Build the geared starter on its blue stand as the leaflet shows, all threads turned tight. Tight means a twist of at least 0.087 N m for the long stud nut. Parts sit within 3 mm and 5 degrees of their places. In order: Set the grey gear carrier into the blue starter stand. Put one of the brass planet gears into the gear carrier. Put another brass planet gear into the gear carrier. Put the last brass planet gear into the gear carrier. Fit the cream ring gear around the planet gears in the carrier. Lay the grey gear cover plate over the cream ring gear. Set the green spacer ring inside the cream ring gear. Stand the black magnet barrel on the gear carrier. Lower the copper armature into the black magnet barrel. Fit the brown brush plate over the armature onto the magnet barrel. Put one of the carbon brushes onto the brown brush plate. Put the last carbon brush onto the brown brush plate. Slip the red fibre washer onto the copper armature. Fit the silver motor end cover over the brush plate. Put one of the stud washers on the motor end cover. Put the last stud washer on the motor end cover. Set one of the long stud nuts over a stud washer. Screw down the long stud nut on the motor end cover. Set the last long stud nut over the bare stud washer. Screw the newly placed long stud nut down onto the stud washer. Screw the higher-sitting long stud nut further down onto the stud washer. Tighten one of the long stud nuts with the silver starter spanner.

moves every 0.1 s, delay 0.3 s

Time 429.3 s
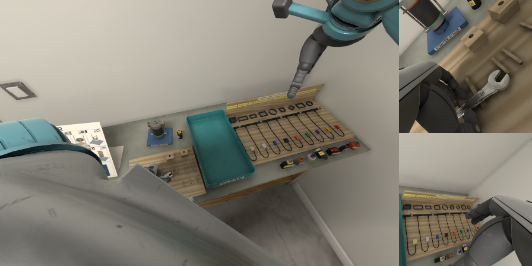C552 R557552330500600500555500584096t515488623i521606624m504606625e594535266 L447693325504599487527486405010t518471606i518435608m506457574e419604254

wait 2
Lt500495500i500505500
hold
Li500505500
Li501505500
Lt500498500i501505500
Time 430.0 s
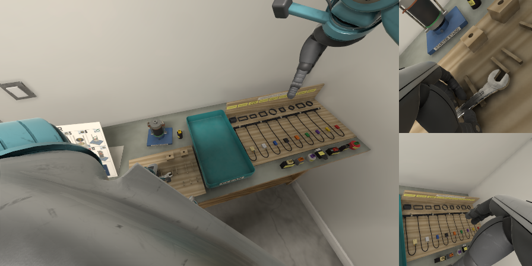C552 R557552330500600500555500584096t515488623i521606624m504606625e594535266 L447694325504599487527486405009t518471606i518436608m506457574e419605254

Lt500503500i500501500
Lt500499499i500502498m500499499
Lt501496497i501504496m500500497
Lt501493496i501506496
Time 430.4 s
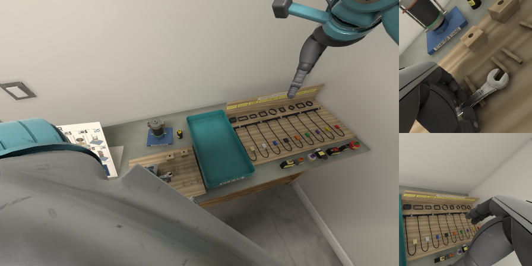C552 R557552330500600500555500584096t515488623i521606624m504606625e594535266 L447693325504599487527486405002t518467607i519442609m506457574e419605254

Lm500500497
Lt500495498i500505499m500500497
Li501505499m500500497
Lt500494498m500500497
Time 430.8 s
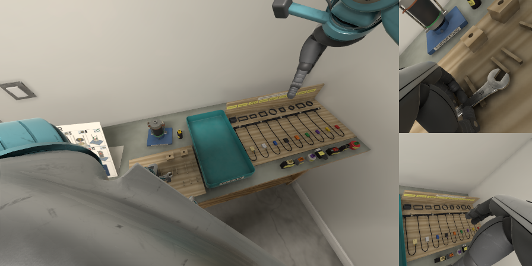C552 R557552330500600500555500584096t515488623i521606624m504606625e594535266 L447693325504599487527486405001t518466605i519443606m506457571e419605254

Li501506497m500500497
hold
Lt501493496m500500497
hold
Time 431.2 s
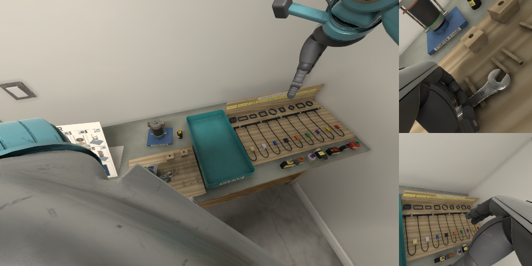C552 R557552330500600500555500584096t515488623i521606624m504606625e594535266 L447693325504599487527486405001t518466606i519443607m507457568e419605254

hold
L499497500500499500500i501506498m500499498
L497493502499498500500
L489488509499493500500e493497505
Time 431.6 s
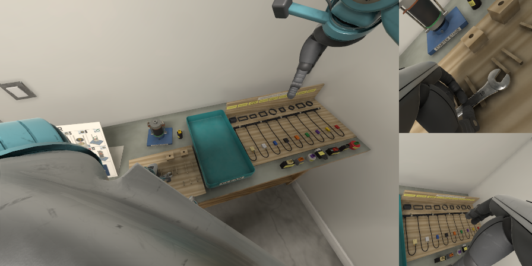C552 R557552330500600500555500584096t515488623i521606624m504606625e594535266 L447693325504599487527486405001t518466606i519444607m507457564e419604254

L481484515498488499500
L477481520497484499500
L476479523496482499500
L477478525496481499500
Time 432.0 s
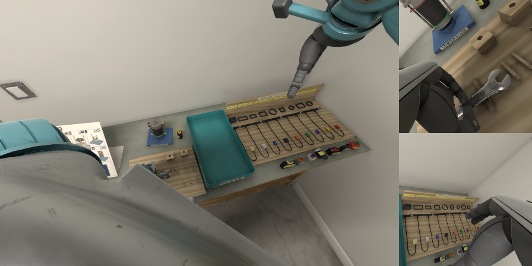C552 R557552330500600500555500584096t515488623i521606624m504606625e593535266 L444690328505599486533485407001t518466606i519444607m507456563e417604255

L479478525496480499500
L482478526496480499500
L484479527496481499500
L486479529496481499500
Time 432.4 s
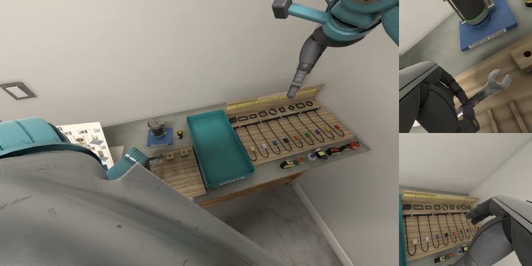C552 R557552330500600500555500584096t515488623i521606624m504606625e594535266 L434681337511598483556479420001t518466606i519444607m507456563e416604260

L488478530496481499500
L490478530496481499500
L493479531496481499500
L496479532496481499500e511496542
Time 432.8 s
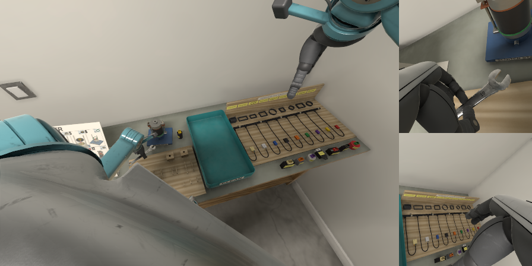C552 R557552330500600500555500584096t515488623i521606624m504606625e594535266 L428672348519596481575474440001t518466606i519444607m507456563e419606270

L497479533496482499500
L499481529497484500500
L500486523498487500500
L500497515499493500500
